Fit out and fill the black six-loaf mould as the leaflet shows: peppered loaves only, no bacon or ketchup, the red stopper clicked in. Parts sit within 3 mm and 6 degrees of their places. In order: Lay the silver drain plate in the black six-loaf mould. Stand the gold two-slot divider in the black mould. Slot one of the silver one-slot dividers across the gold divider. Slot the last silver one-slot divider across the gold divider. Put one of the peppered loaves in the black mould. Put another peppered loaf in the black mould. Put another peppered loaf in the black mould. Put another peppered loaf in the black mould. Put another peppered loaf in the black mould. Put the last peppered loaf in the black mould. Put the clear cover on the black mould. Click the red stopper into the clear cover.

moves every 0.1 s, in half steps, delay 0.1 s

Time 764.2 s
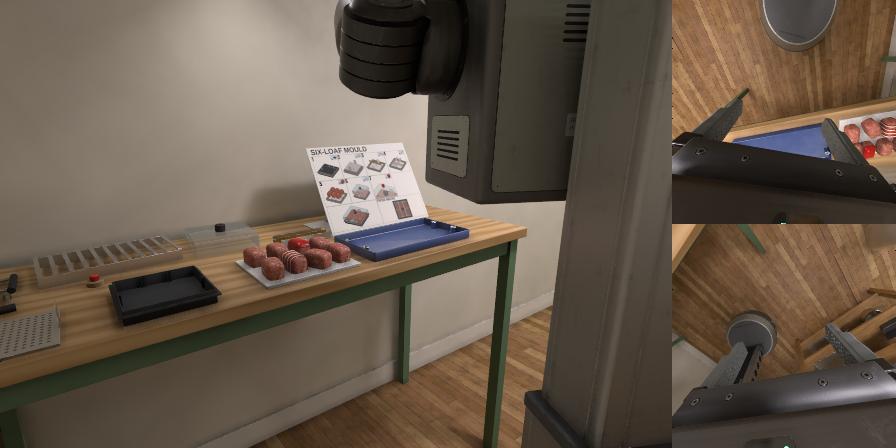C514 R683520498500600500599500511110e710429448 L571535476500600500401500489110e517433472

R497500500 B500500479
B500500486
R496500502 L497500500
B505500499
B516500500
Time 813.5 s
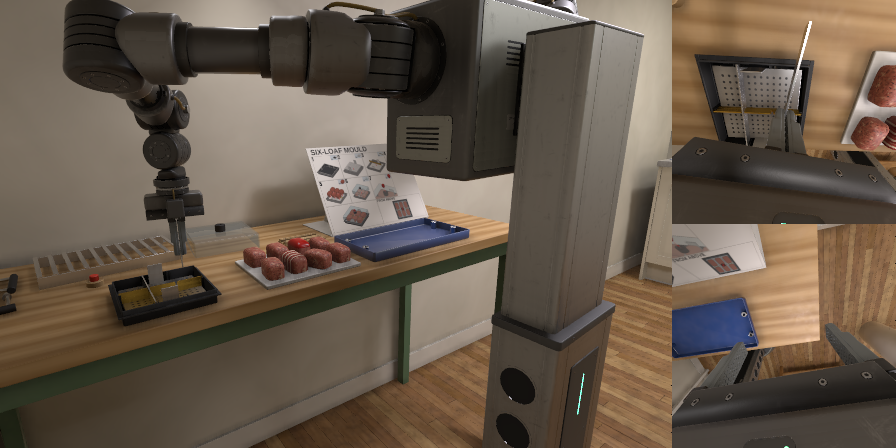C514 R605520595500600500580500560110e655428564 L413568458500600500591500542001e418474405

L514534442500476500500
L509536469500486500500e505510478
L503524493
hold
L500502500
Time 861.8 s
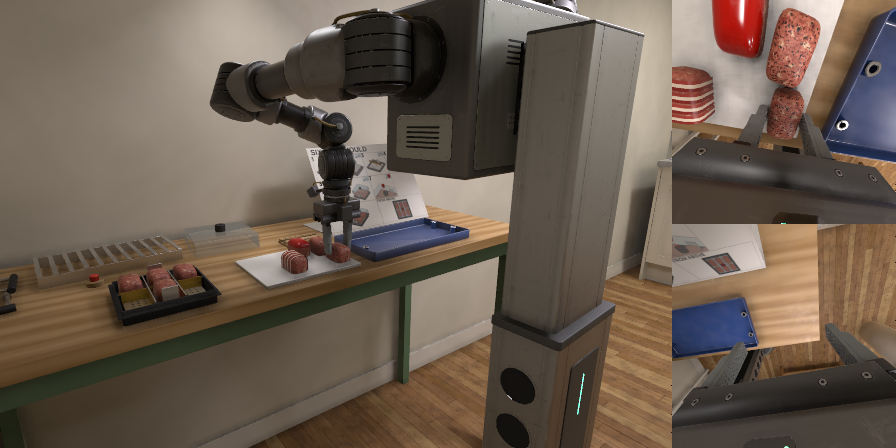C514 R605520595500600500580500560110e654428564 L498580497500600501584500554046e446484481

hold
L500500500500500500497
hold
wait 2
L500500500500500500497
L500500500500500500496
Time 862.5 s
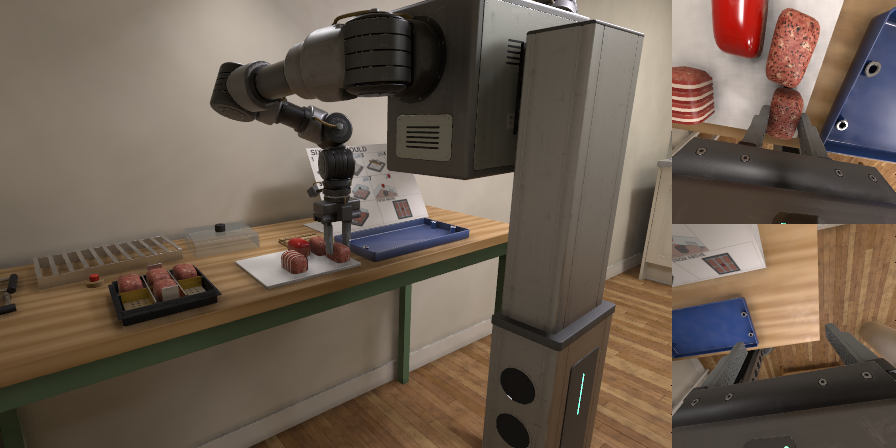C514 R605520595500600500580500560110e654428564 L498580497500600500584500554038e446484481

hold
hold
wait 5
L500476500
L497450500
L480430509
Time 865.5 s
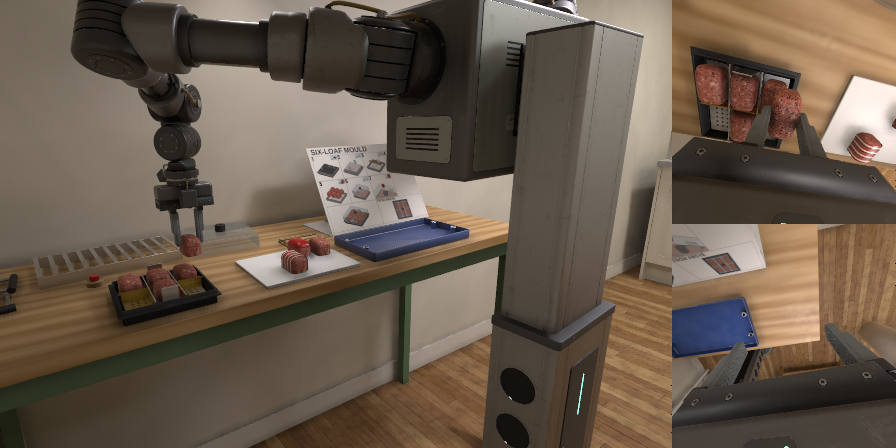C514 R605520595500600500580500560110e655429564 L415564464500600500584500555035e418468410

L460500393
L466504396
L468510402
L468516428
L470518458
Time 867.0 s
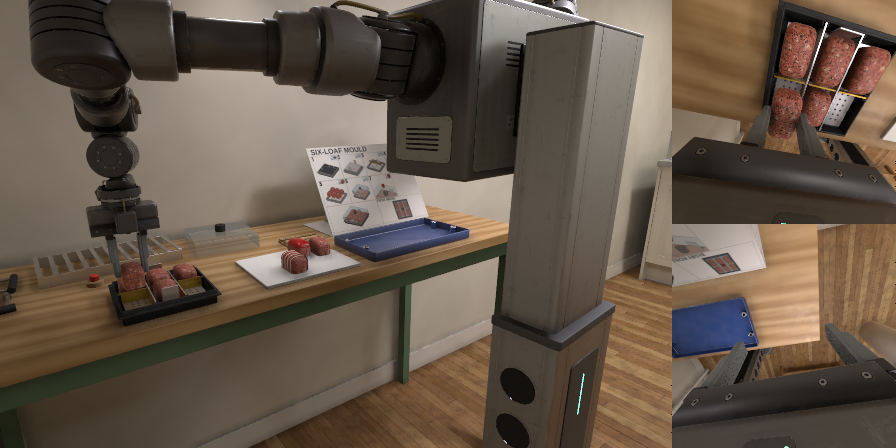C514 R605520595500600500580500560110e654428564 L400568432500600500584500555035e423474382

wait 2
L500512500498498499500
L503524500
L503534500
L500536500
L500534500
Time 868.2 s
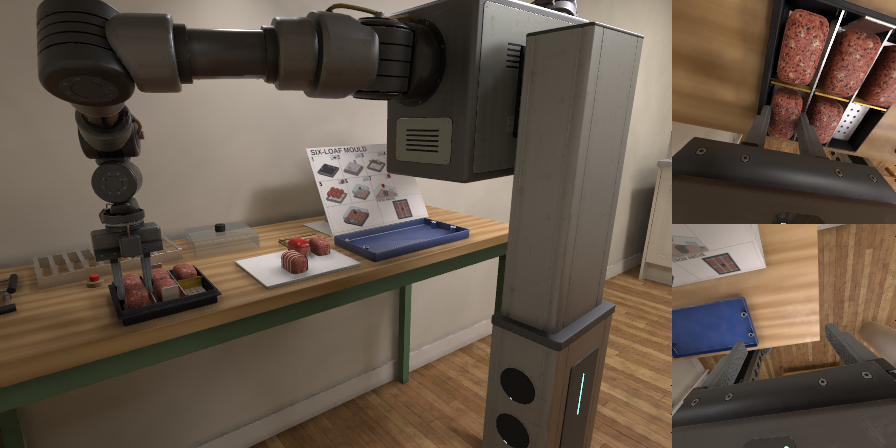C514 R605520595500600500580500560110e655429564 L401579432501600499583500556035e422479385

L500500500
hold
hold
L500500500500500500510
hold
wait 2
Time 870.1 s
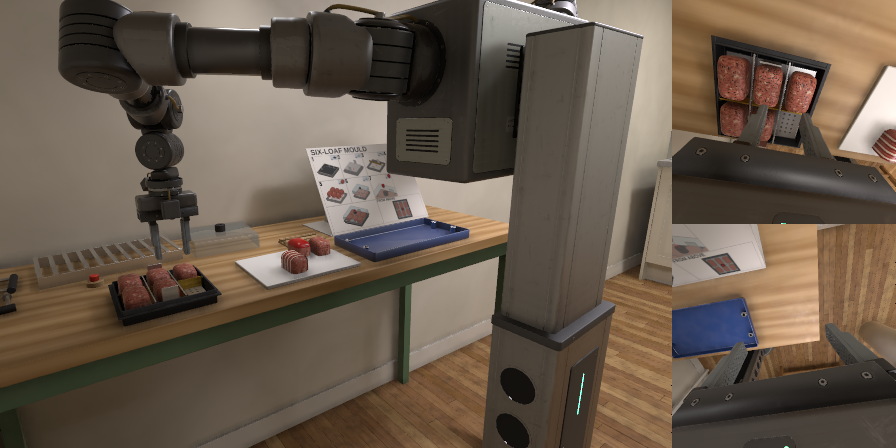C514 R605520595500600500580500560110e654429564 L412567459500600500585500553045e419474401

L556500596e498494596
L560500594501504498500e503494595
L564498593e507496593
L568500588e513502592
L573500584500502500500e517502593
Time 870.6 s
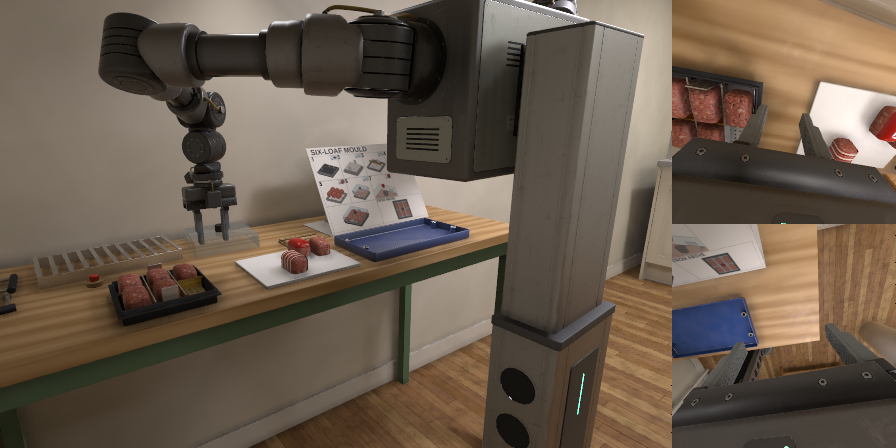C514 R605520595500600500580500560110e654428564 L427567483500600500586500551045e418473426

L578500578500504500500e525506594
L581498575500504500500e525504587
L585500570500504500500e529506585
L588500566e532502585
L594498562501504498500e539500583
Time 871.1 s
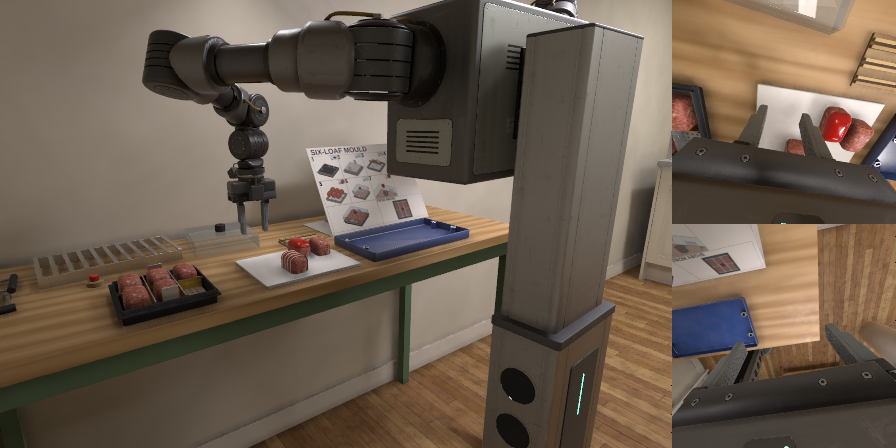C514 R605520595500600500580500560110e655429564 L447568503500600499588501548045e425475450

L598500553e543490581
L601502540500504500500e550488578
L604496524e549490570
L606502503500502500500e542502557
L589498492
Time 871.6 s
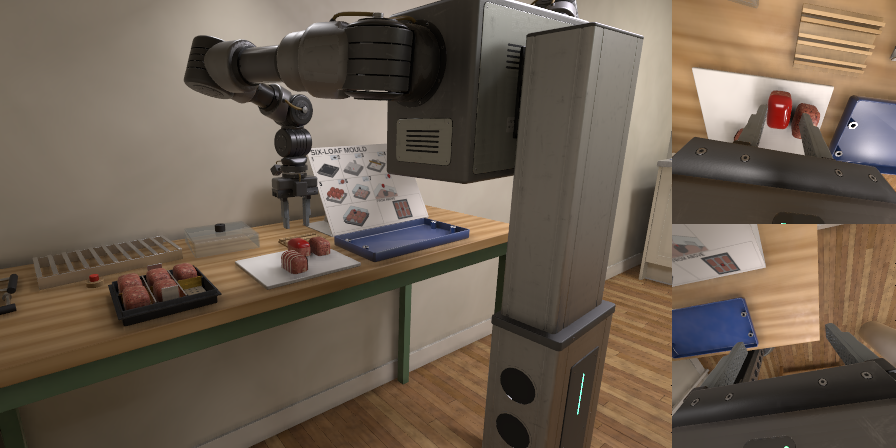C514 R605520595500600500580500560110e654428564 L476567513500600500589500546045e439473474

L568504485500502500500
L542502490
L517502495
hold
hold
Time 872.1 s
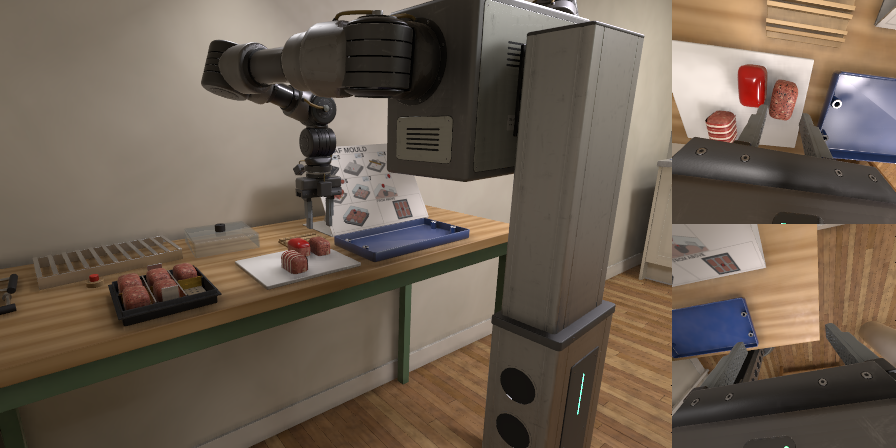C514 R605520595500600500580500560110e654428564 L486568511499600500589501545045e443474478

hold
hold
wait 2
L500516500501502498500
L500534500
L500544497
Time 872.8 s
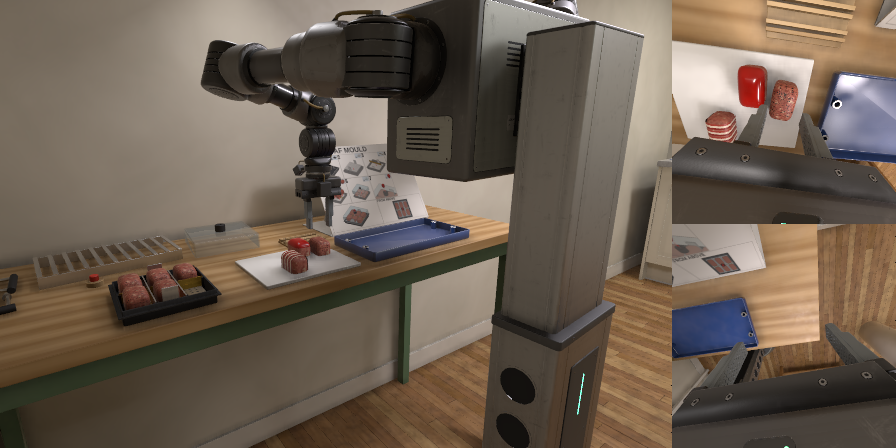C514 R605520595500600500580500560110e654428564 L486569511500600500590500545045e442475478

L500544500
L500540500
L500532500
L500518500
hold
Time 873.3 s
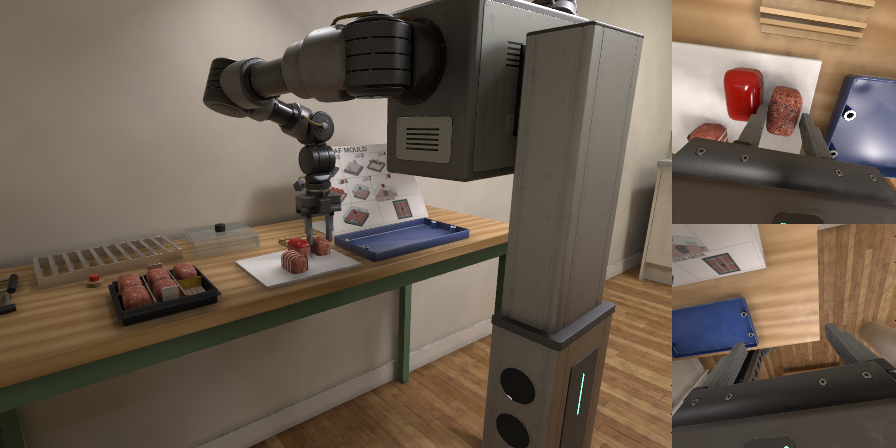C514 R605520595500600500580500560110e655428564 L486579511500600500590500544045e443483478

hold
hold
L500498500500500500497
L500498500500500500496
hold
L501500498500500500497
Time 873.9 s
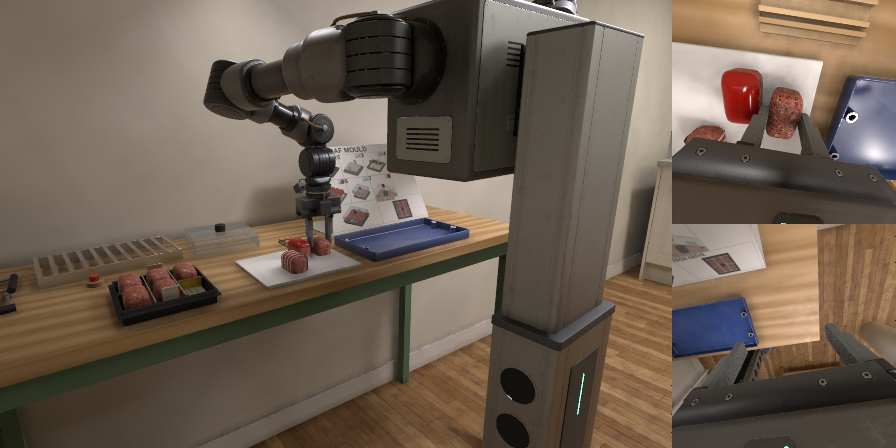C514 R605520595500600500580500560110e654428564 L486580511500600500590500544041e443484478

hold
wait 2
L500500500500500500497
L500500500500500500496
hold
hold
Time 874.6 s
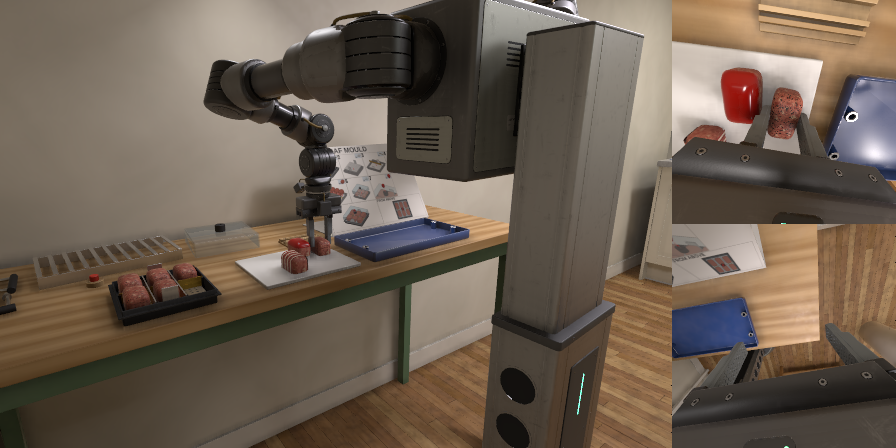C514 R605520595500600500580500560110e654428564 L486580511500600500590500544036e443484478

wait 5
L500476500
L496450499
L476430501
L453426501500498500500
L422446501e462448452
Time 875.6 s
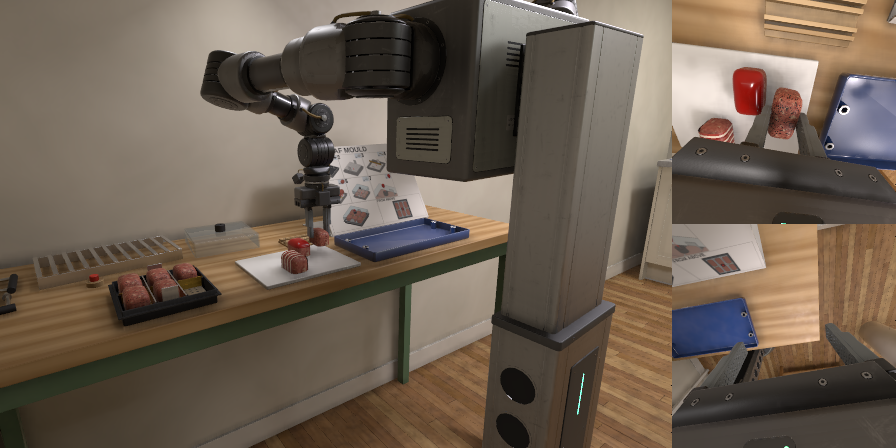C514 R605520595500600500580500560110e654428564 L484572511500600500590500544035e441477477

L398472495500496500500
L386490485
L389498472500496500500
L394500456500496500500
L398498441500496500500
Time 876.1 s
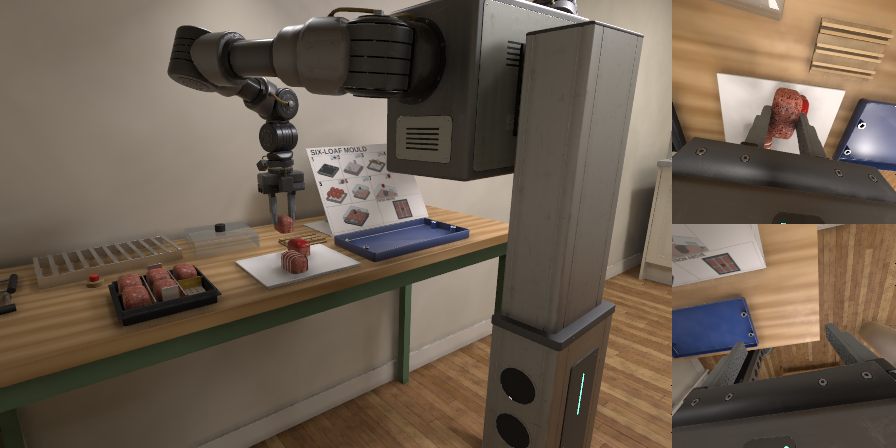C514 R605520595500600500580500560110e655428564 L460564509501600500588499547035e431470462

L406498432500496500500
L412500427499496502500e468492412
L417500421499496502500e471492408
L422500415500496500500e477496404
L432500409500496500500
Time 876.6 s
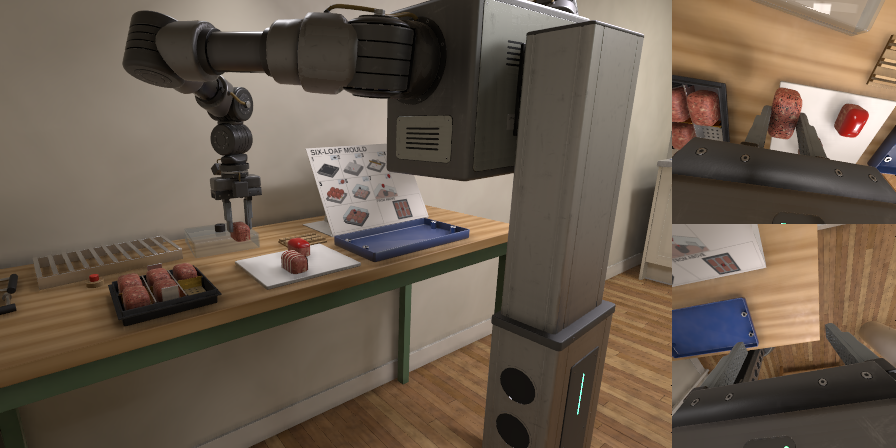C514 R605520595500600500580500560110e655428564 L435564492500600500587499550035e421469438

L442498402500496500500
L458498392499496502500
L474500389499496502500
L491504387500496500500
L501508396500496500500
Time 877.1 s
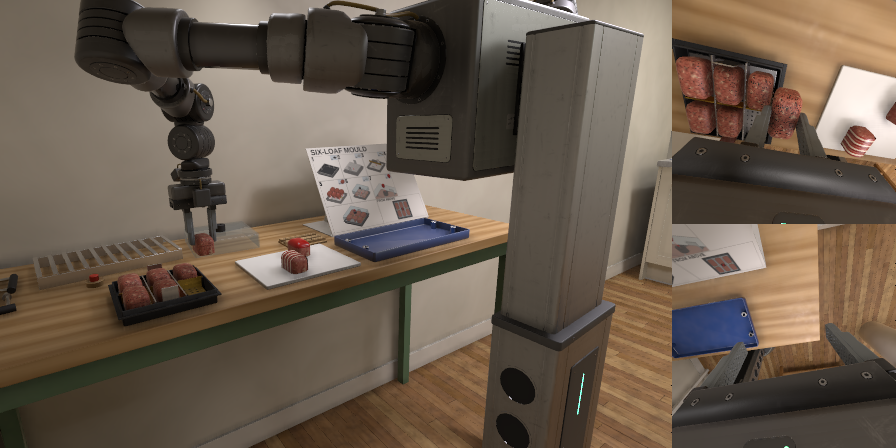C514 R605520595500600500580500560110e654428564 L422564466500600500585500553035e418470411

L507514418
L508518445
L506514474
hold
L500500500
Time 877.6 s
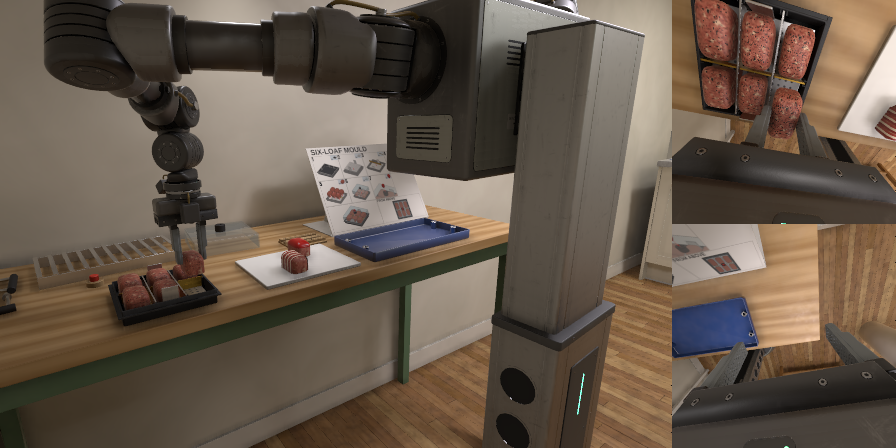C514 R605520594500600500580500560110e654428564 L423568447500600500584500555035e420474392

hold
hold
hold
hold
hold
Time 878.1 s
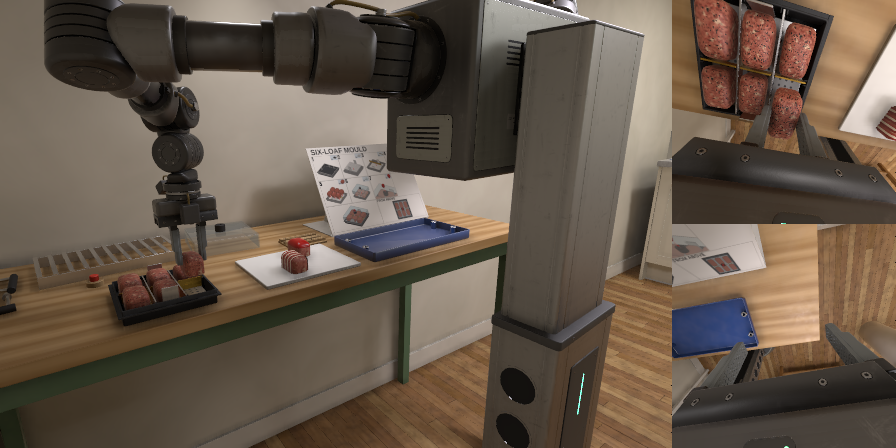C514 R605520594500600500580500560110e654428564 L423568447500600500584500555035e420474392

hold
L500510500500498500500
L501522498
L501532498
L500536500e498508512
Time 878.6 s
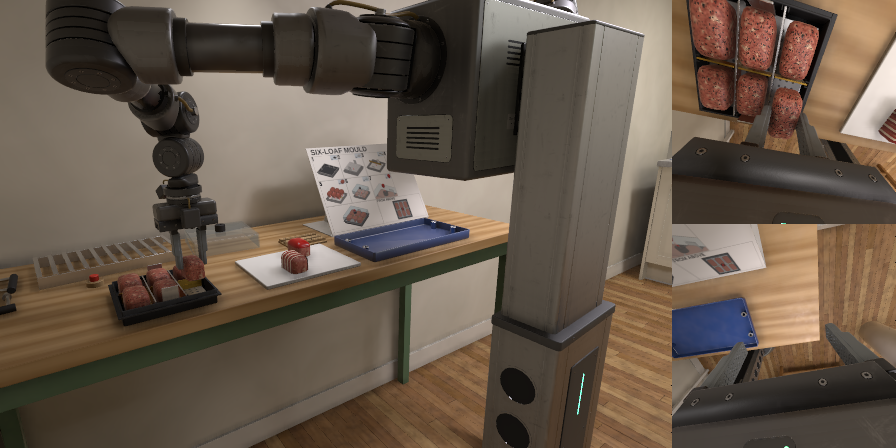C514 R605520595500600500580500560110e654428564 L423571447500600500583500555035e420475393

L500534500
L500528500
L500522500
L500518500
L500510500
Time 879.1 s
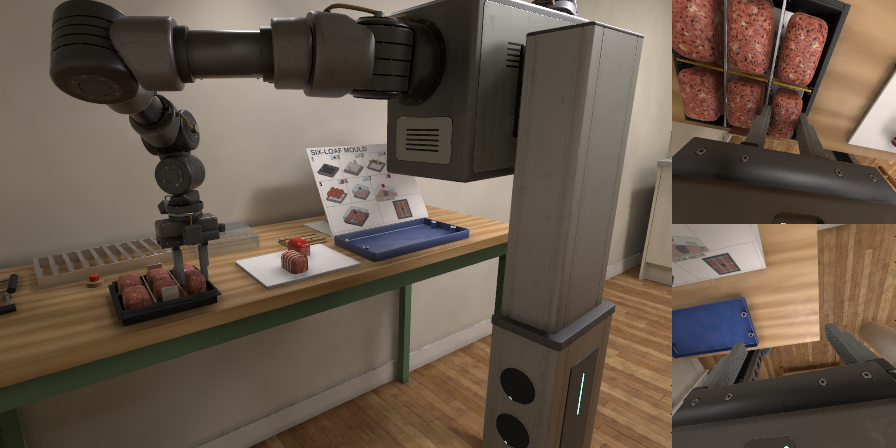C514 R605520595500600500580500560110e655429564 L423579447500600500583500555035e419477395

L500504500
hold
hold
hold
L500500500502500501509
hold
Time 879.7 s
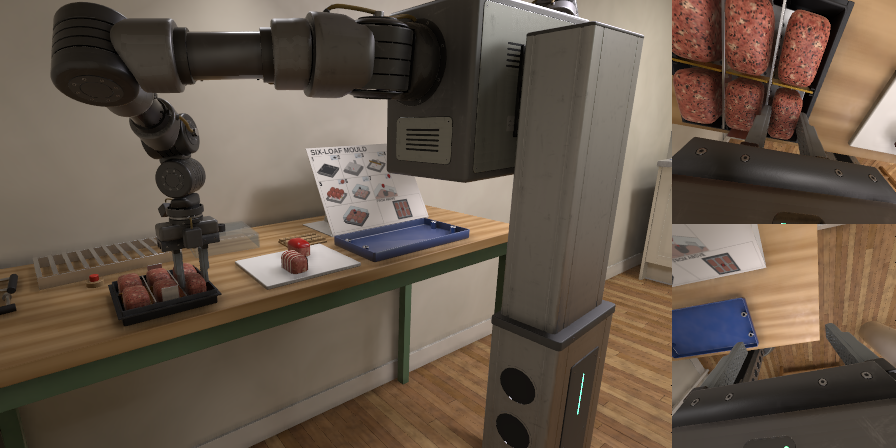C514 R605520595500600500580500560110e655429564 L423580447500600500583500555035e419478396

hold
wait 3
L501486498
L501462498
L499438507500494500500
L494422521500482500500
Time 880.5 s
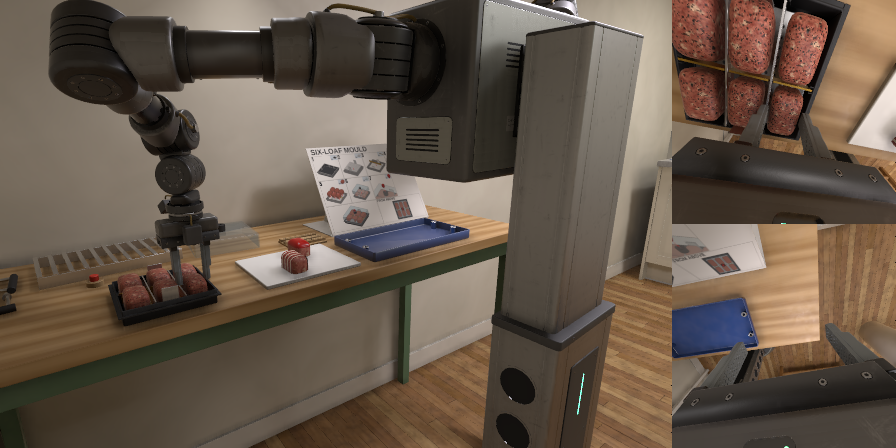C514 R605520595500600500580500560110e655429564 L423577447500600501583500555044e420477394

L492430532498472499500
L490456541498464499500
L489482542497462500500e492482545
L489494545499460502500e493486551
L492498545500460500500e494490546
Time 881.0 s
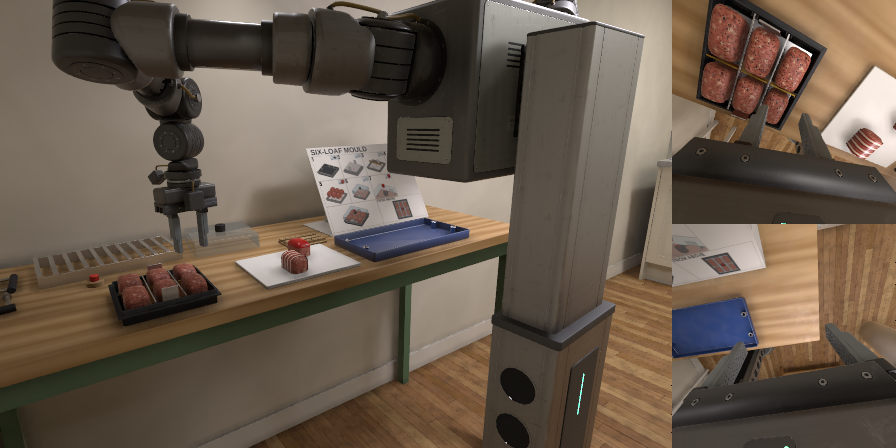C514 R605520595500600500580500560110e654429564 L421563455500600500567500574044e419471399

L493500543500460500500
L496500543500460500500
L498500544500460500500
L501500547500460500500
L503500544500460500500
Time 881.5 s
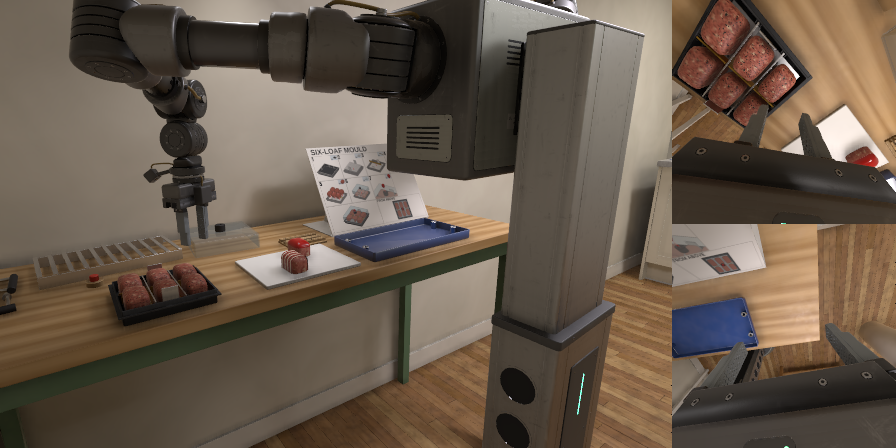C514 R605520595500600500580500560110e654428564 L420563466500600500536500593044e418470411

L510498542500460500500
L516498538500460500500
L520500536500460500500
L522500536500460500500
L524498534500460500500e504494537
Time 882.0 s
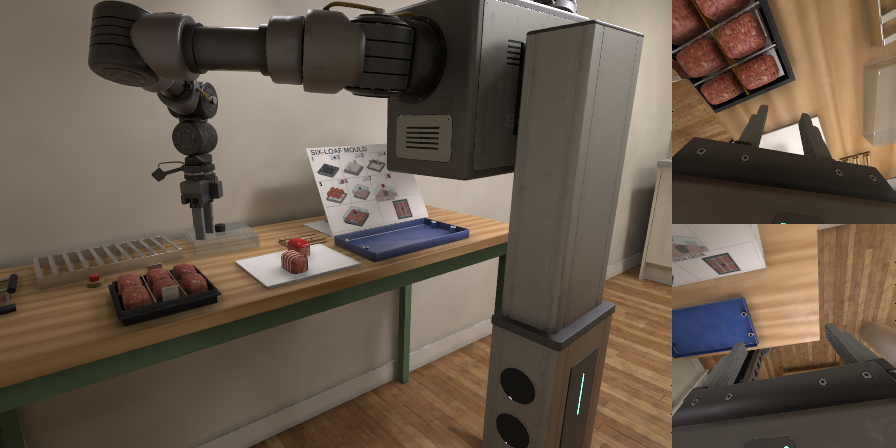C514 R605520595500600500580500560110e654428564 L423563477500600499501501600044e418471422

L524498534500460500500
L524498534500460500500
L524500534500460500500e509488540
L521500538500460500500e511484544
L519498541500460500500
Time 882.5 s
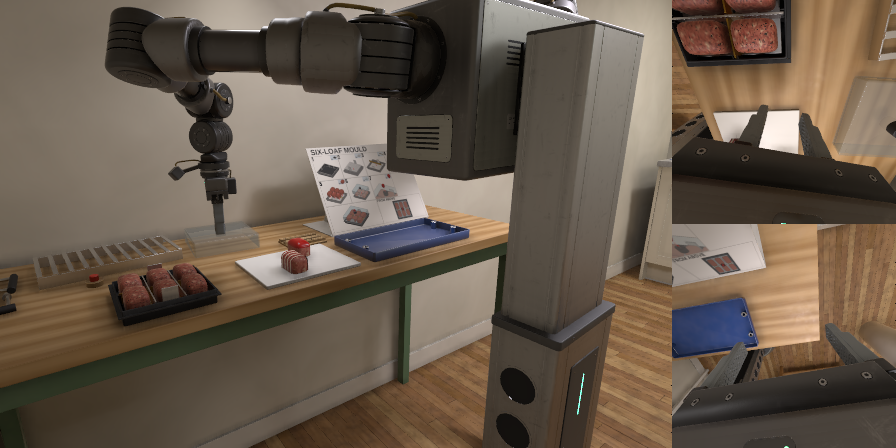C514 R605520595500600500580500560110e654428564 L429562486500600499466501594044e420470432

L516498544500460500500
L513500544500460500500
L511500544500460500500
L509500546500462500500
L510500549500460500500e516496547
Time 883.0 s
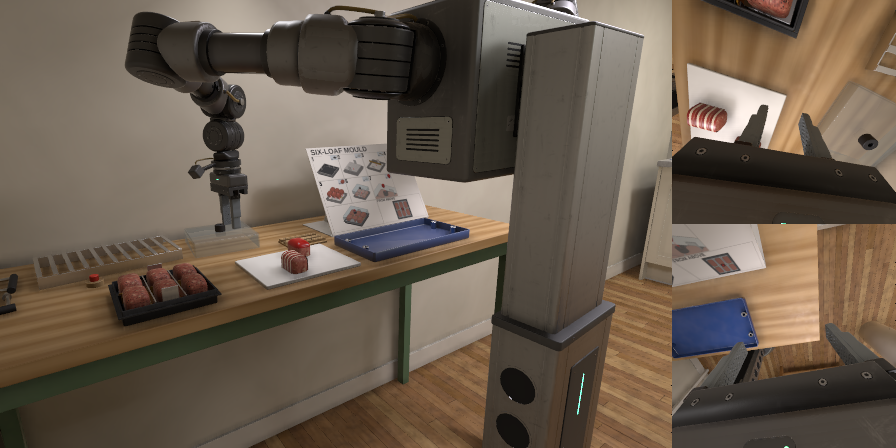C514 R605520595500600500580500560110e655429564 L432562497500600499435501576044e422470443

L510500549502460501500e521486550
L508498550502460501500
L508498550500460500500
L508498550500460500500
L510500552500460500500
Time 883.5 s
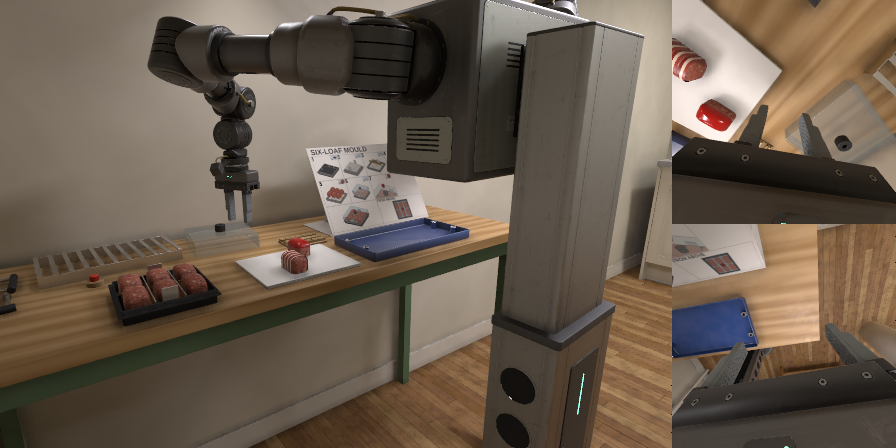C514 R605520595500600500580500560110e654429564 L435562510500600499412501548044e427469455

L510500552500460500500
L510500552500460500500e530498549
L510498554502462501500e532490549
L510498554502462501500e534498548
L510498554500460500500e535510549
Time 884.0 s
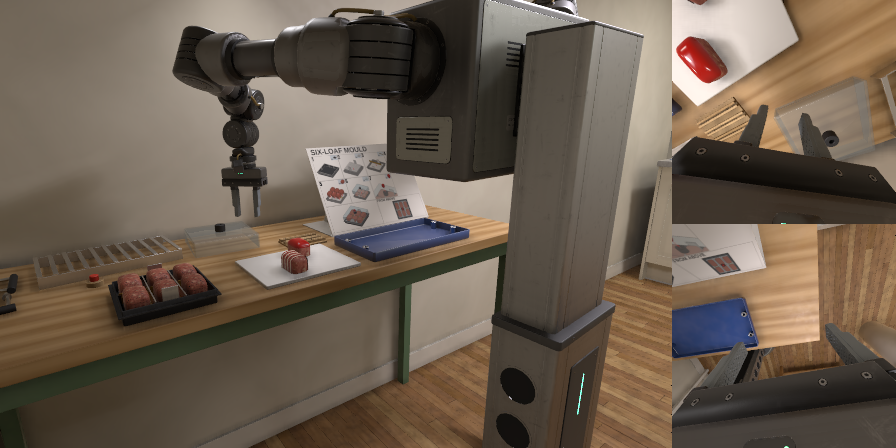C514 R605520595500600500580500560110e654428564 L437562523500600499401501514044e434470468

L510498554500460500500e537516550
L509500556500460500500e543510552
L510504554500462500500e544514551
L510500549502468501500
L508494537502476501500
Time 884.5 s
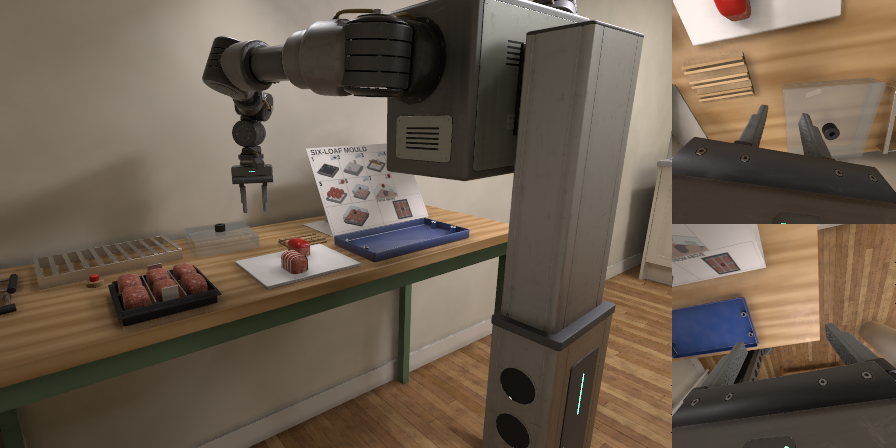C514 R605521594500600500580500560110e655429564 L440562538501600499402501479044e445473481

L504498521500484500500
hold
L499502502
hold
hold
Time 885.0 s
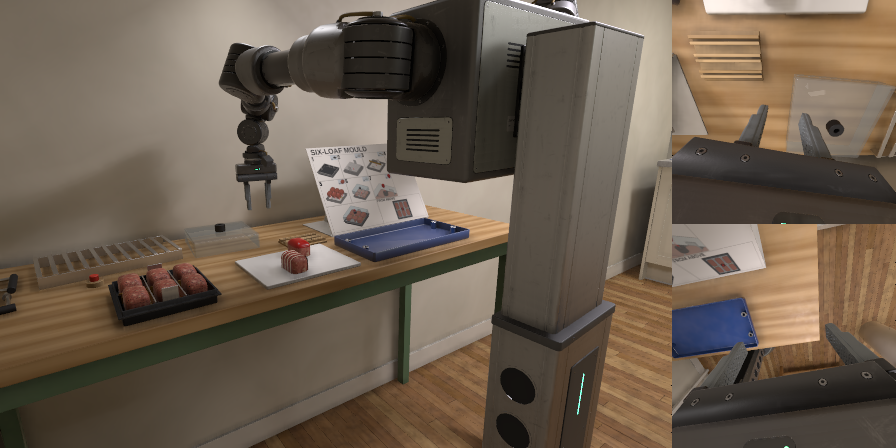C514 R605520595500600500580500560110e654429564 L441562543501600500406501467044e450474486

B501500501
B509500508
B524500520
B539501532
R485504509 L488510506 B547502540
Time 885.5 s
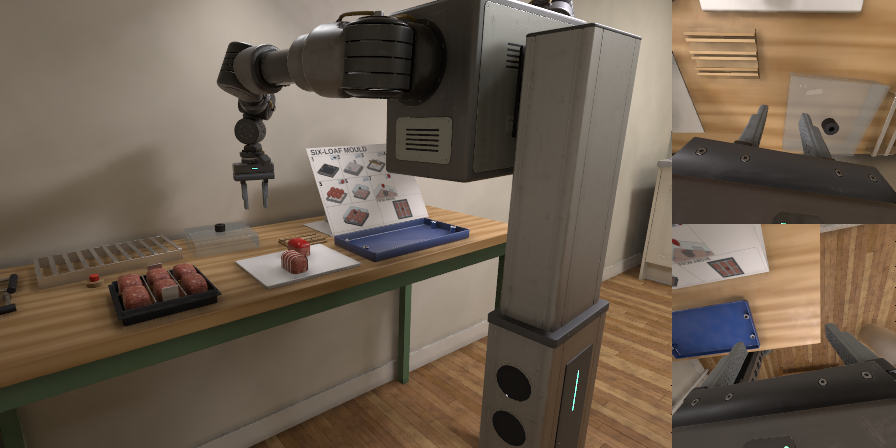C514 R600520597499600500579500561110e649429569 L437561542500600500406500465044e447475486

B546502539
B537501530
B521500516
R520494488 L518486491
hold
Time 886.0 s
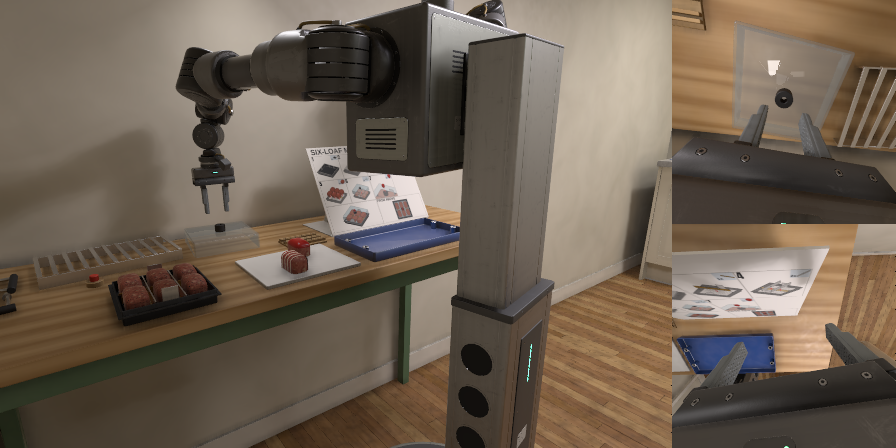C514 R564521618501600499571500570110e621428592 L409564544502600499411501454044e429474485

hold
hold
hold
hold
hold
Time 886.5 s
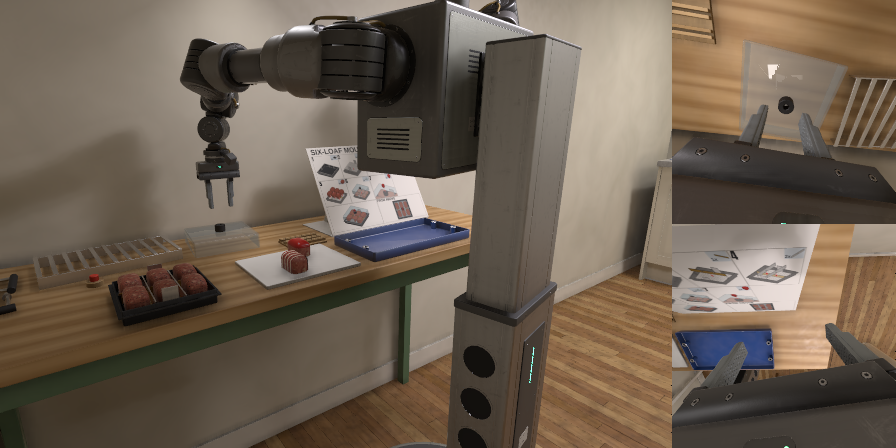C514 R570519613499600501571500570110e622429591 L414559539500600501411500454044e429474485

hold
hold
hold
L507502488502500501500
L503518493500498503500
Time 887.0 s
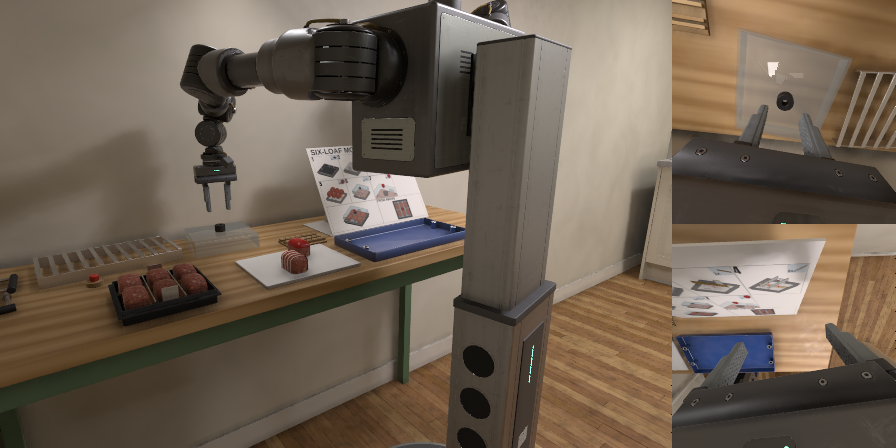C514 R568520615500600500571500570110e620429592 L412562542501600500411501454044e429475486

L500520497
L500508500502500501500
hold
R504498495
hold
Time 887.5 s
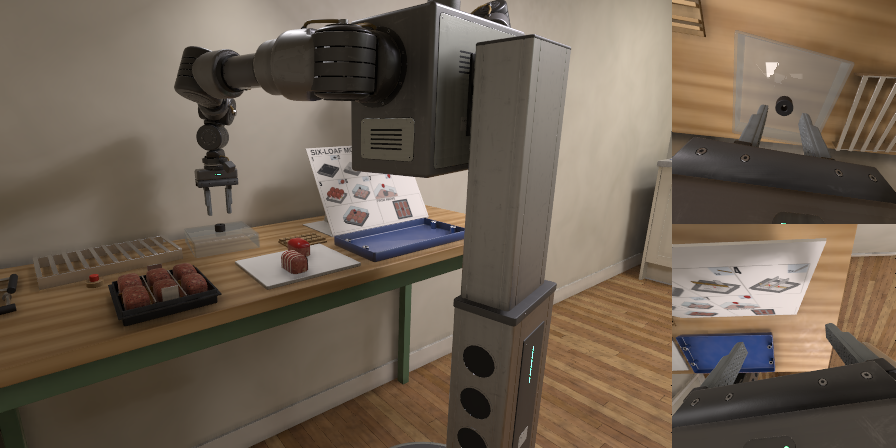C514 R567521616500600500571500570110e621429592 L413564541499600501412500453044e427476483

hold
hold
hold
hold
hold
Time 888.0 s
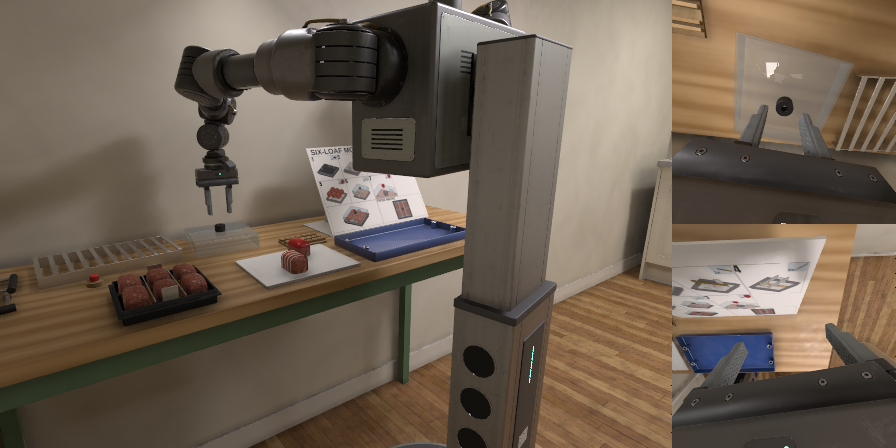C514 R567521616500600500571500570110e621429592 L413564541499600501411500453044e427476483

hold
L495516503498500499500
L492534507
L492546507
L493546505
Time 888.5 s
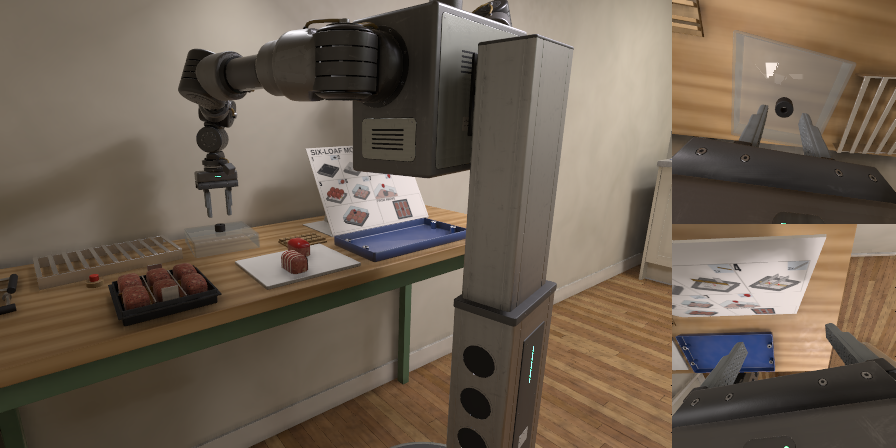C514 R567520615500600500571500570110e621429592 L412567541500600500411500453044e429478485

L497540503500500500500
L500532500
L500518500
hold
hold
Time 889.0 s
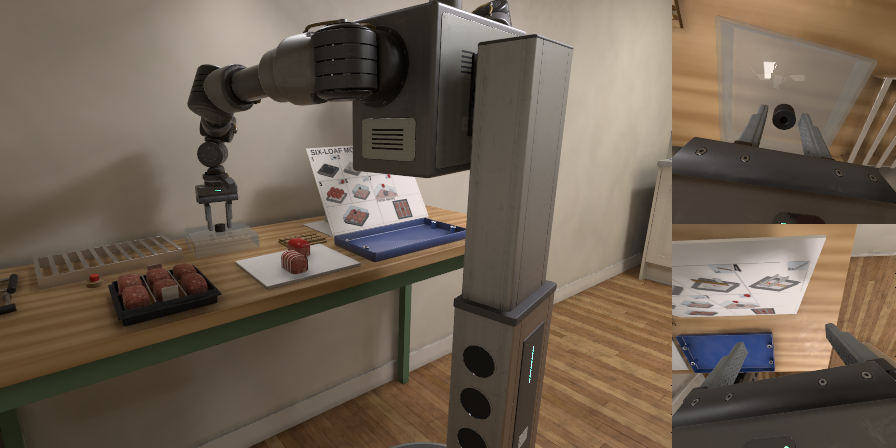C514 R567520615500600500571500570110e621429592 L412576542500600500411500454044e431485488

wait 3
L498498499
hold
hold
L500500500
hold
hold
L500500500500500500460
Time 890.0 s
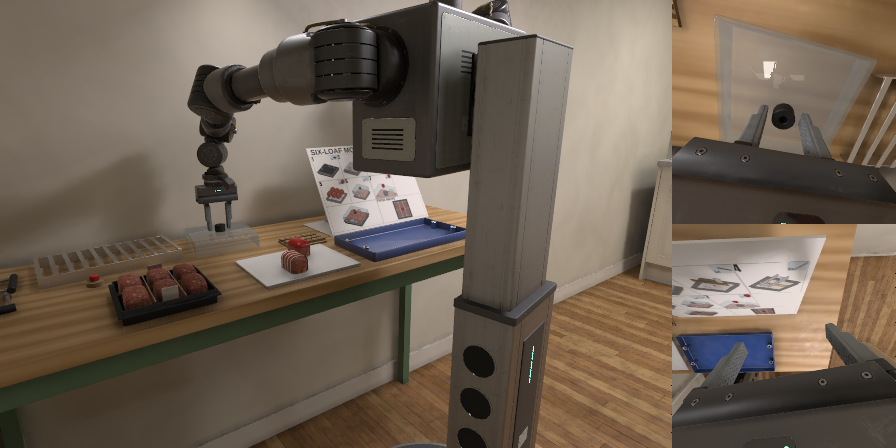C514 R567520616500600500571500570110e621429592 L411576542500600500411500454044e431485488

L500500500500500500460
L500500500500500500460
L500500500500500500468
hold
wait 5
L500478497
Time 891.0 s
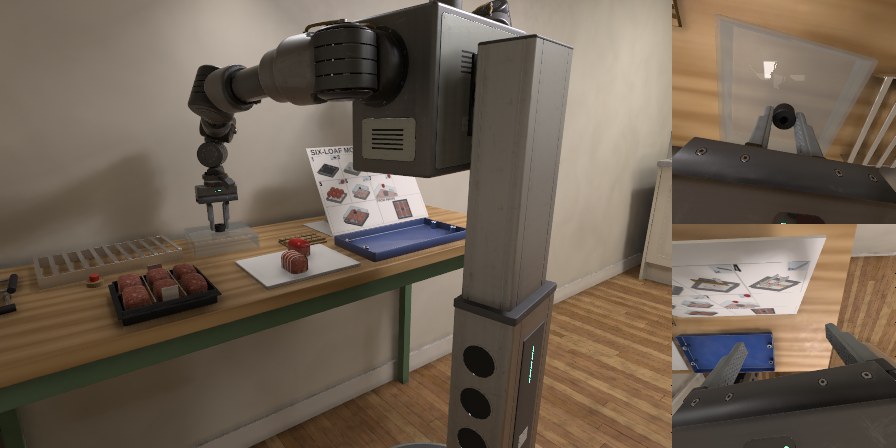C514 R567520616500600500571500570110e621429592 L411576542500600500411500454029e432485488

L501454496
L498428483
L499420466e462430454
L496430435500498500500e450430429
L496454409e441448407
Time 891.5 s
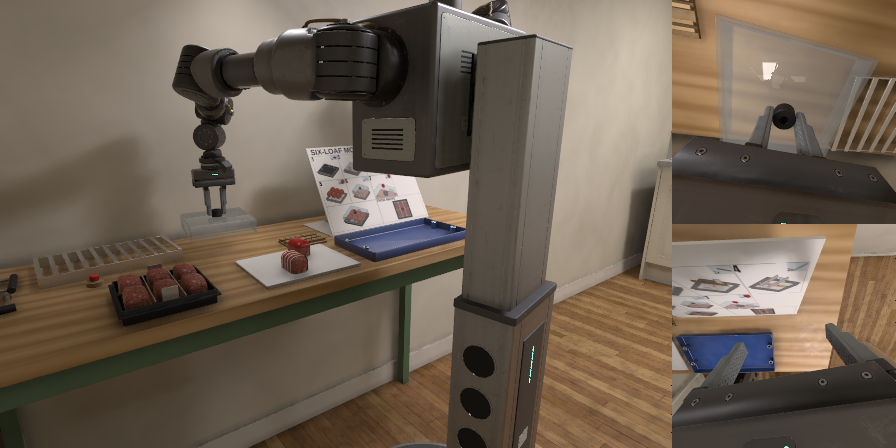C514 R567521616500600500571500570110e621429592 L411562537500600500411500454029e426475482

L495478394500496497500e440470393
L494490390e452468397
L494498390e459478398
L495498391500498500500e465490397
L497498392500496500500e470494394
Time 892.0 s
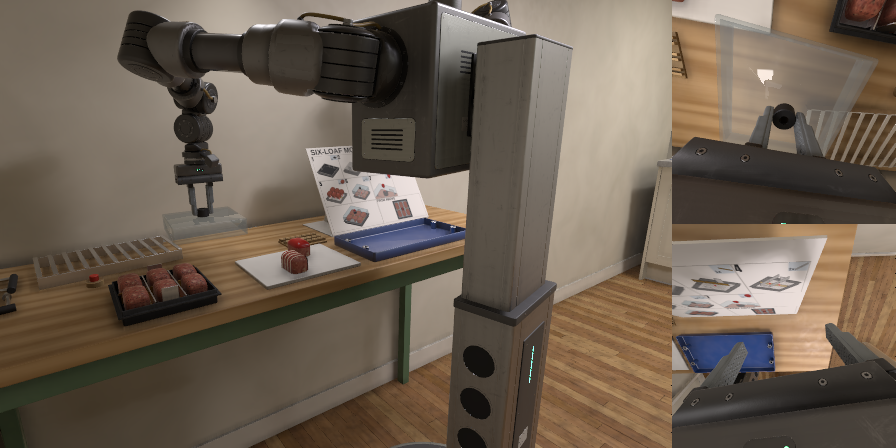C514 R567520615500600500571500570110e621429592 L409558510500600500413500452029e413465457

L495498391498496499500e477496397
L491500390498496499500e483500397
L483500394e489500396
L471500395500496500500e496498399
L467498397
